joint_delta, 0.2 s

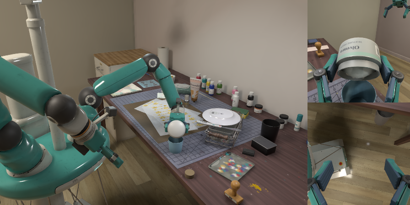R joints -11 14 110 12 48 -75, 452 -75 992, 11 50 -86, 98 -21 0, 95. L joints 49 44 101 66 90 23, 464 315 901, 47 -88 7, -88 -47 0, 74. Torso joints 478. Camera 910 -496 1443, -52 75 -41, 82 57 -1

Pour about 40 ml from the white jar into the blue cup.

L501501499504510502490
